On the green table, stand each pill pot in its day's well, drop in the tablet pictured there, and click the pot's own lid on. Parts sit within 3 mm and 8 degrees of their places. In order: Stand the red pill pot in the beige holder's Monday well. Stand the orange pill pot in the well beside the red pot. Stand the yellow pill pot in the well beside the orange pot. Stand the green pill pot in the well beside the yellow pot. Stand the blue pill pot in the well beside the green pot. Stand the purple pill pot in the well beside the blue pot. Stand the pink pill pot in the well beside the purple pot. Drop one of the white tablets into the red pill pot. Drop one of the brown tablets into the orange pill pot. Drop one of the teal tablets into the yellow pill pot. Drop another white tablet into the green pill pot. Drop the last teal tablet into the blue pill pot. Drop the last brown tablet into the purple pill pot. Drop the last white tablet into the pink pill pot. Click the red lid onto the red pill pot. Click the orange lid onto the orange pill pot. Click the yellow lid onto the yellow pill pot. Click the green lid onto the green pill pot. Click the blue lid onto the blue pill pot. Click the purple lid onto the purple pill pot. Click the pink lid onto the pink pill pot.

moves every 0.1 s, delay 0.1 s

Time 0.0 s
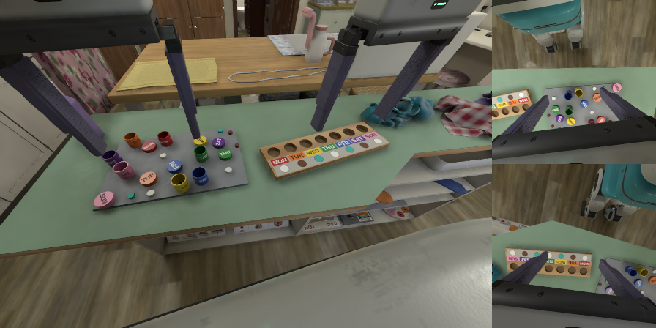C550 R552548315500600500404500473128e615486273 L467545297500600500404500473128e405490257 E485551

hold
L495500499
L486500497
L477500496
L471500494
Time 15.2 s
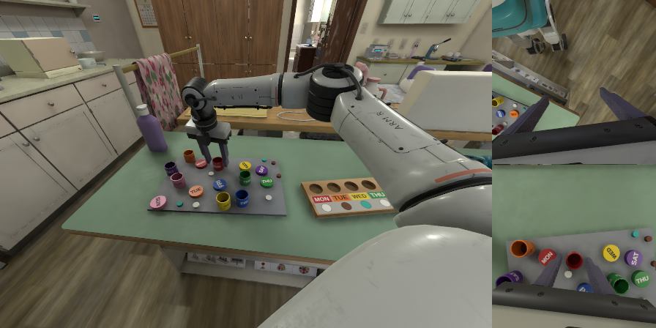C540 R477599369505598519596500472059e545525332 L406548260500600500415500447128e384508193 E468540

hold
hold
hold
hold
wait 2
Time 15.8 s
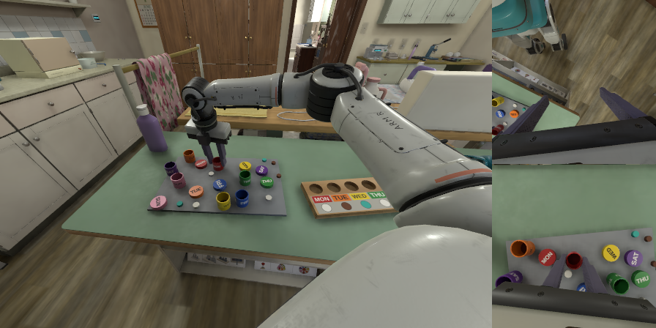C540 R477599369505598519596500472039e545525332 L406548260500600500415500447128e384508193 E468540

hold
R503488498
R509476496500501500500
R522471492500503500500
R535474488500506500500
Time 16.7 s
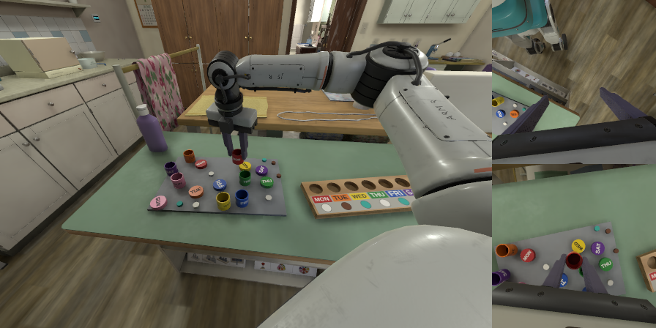C540 R502585360508598519590501457039e570518330 L406548260500600500415500447128e384508193 E468540

R551500482499514499500e545500489
R551501482499514499500
R551501482499514499500
R551501482499514499500
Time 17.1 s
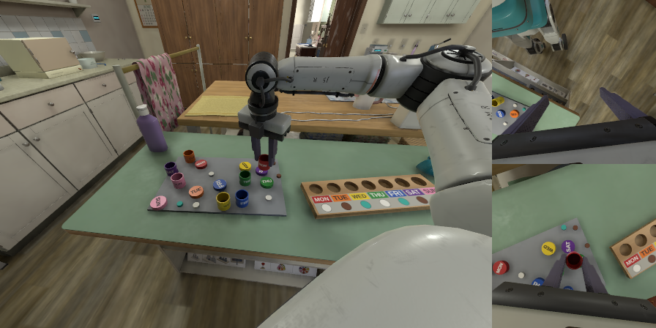C540 R524585352511598516579501439039e590520325 L406548260500600500415500447128e384509193 E468540

R551501482499514499500
R551502482499513499500
R550505483500511500500
R547508483500509500500
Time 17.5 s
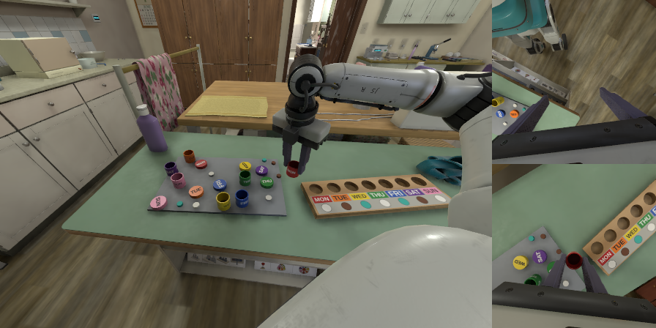C540 R546586344514598514567501426039e609528314 L406548260500600500415500447128e384509193 E468540

R539512486499507499500
R530515490499504499500
R518515494500502499500
R508513497500501499500
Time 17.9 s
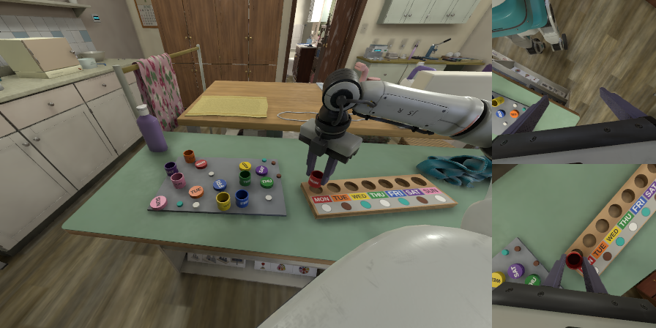C540 R560592340515598512561501421039e619536304 L406548260500600500415500447128e384509193 E468540

R502507499
R500502500
R500500500
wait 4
R500501500
R500502501
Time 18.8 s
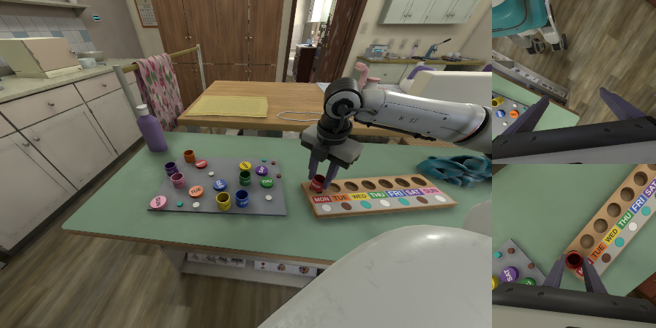C540 R560593339516598512561500421039e619537304 L406548260500600500415500447128e384508193 E468540

R500504501
R500505500
R500505500
R500506500
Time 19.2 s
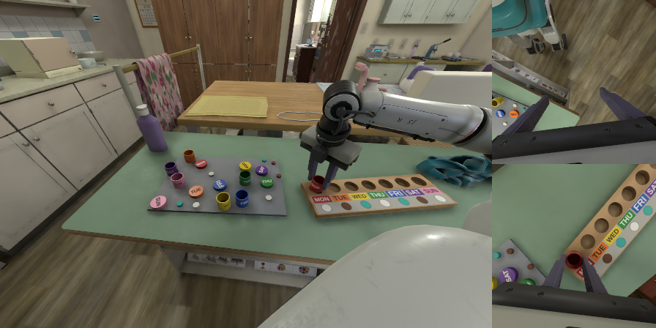C540 R560595340516598512561500421039e619537304 L406548260500600500415500447128e384508193 E468540

R500506500
R500505500
R500505500
R500505500500500500513
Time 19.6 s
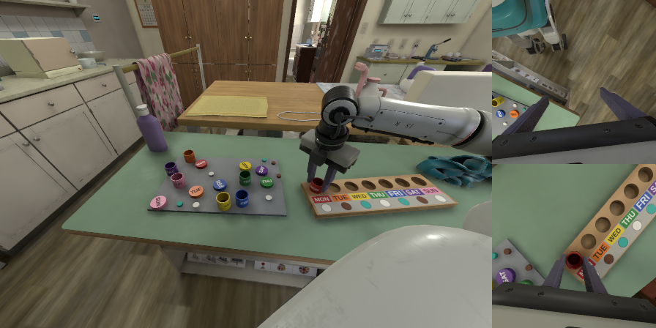C540 R560598340516598512561500421039e620537304 L406548260500600500415500447128e384508193 E468540

hold
R500501499
hold
hold
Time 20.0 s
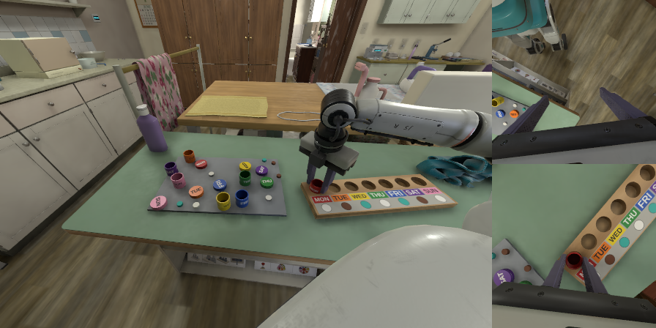C540 R560599339516598512561500421051e620537304 L406548260500600500415500447128e384509193 E468540

hold
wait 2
R500487500
R499475501
R494472503500499500500
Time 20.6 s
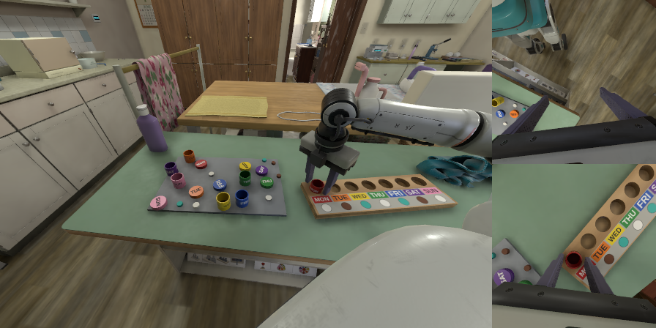C540 R560595339515598512561500421052e619537304 L406548260500600500415500447128e384508193 E468540

R487477505500497500507
R473486510500494499500e478480522
R459494515501490499500e467474529
R452498518501487499500e463474529
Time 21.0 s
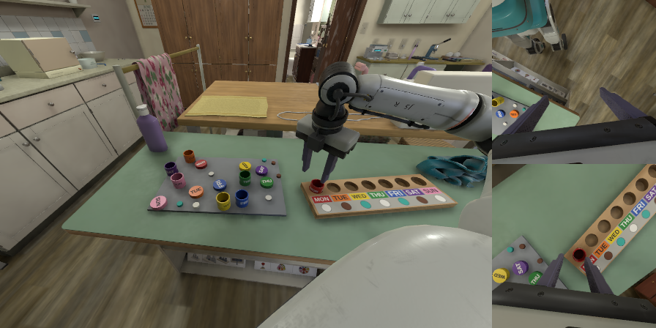C540 R551587343515598514566500425052e610529313 L406548260500600500415500447128e384508193 E468540

R451500517501484499500e460480527
R454501516502483499500e463485522
R456501516502482499500
R459500515502482500500
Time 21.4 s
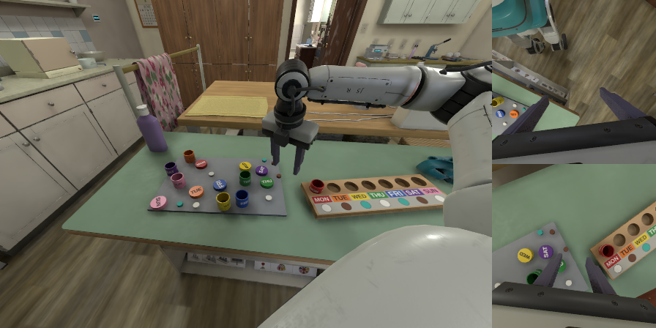C540 R531587350514597519582499443059e593521323 L406548260500600500415500447128e384509193 E468540

R460500514503482500500
R462500514503482500500
R463500514502482500500
R464500513502482500500
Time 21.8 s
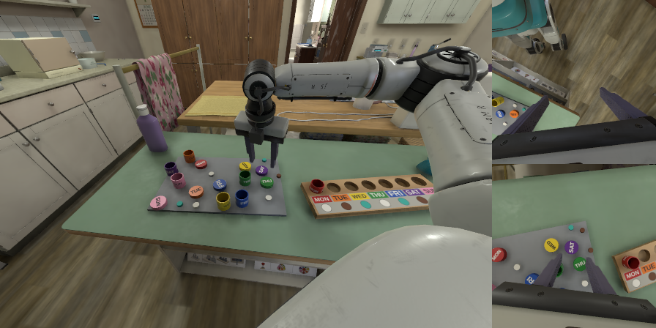C540 R513587356509596525595499468059e580519328 L406548260500600500415500447128e384508193 E468540

R464500513503482500500
R464500513503483501500
R464500513502483501500
R464500513502482500500e476498503
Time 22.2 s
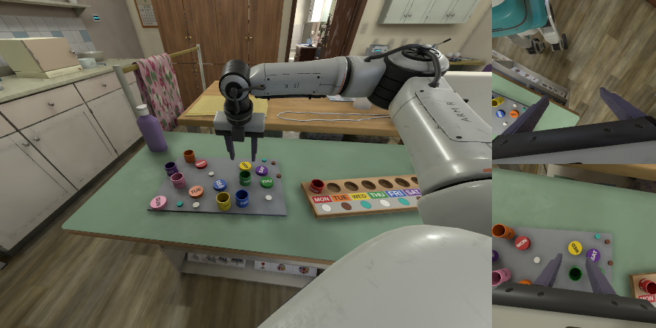C540 R497587362502596529600500494059e569519331 L406548260500600500415500447128e384508193 E468540

R463500514503482501500e476498502
R462500514503482501500
R461500514502482501500
R458500516502483501500
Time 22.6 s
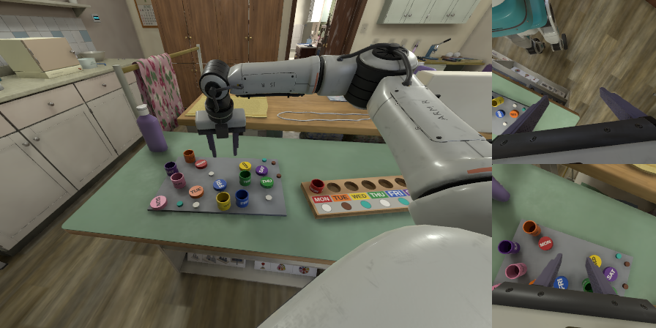C540 R481587368494595532598500521059e557519332 L406548260500600500415500447128e384508193 E468540

R455500516502483501500
R452501517503483501500
R452502517503485502500
R458504515502489502500
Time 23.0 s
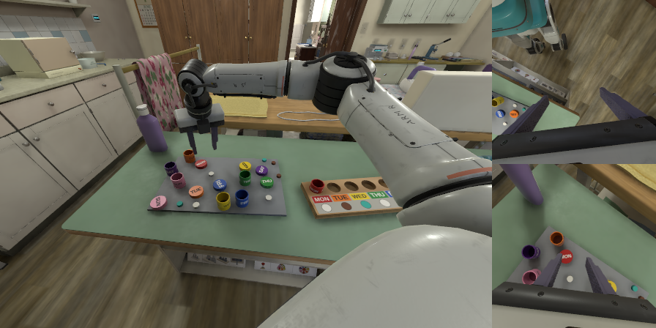C540 R461587375485594531589500545059e540523330 L406548260500600500415500447128e384508193 E468540

R467506512501492501500
R478507508501495501500
R488507505
R495505503
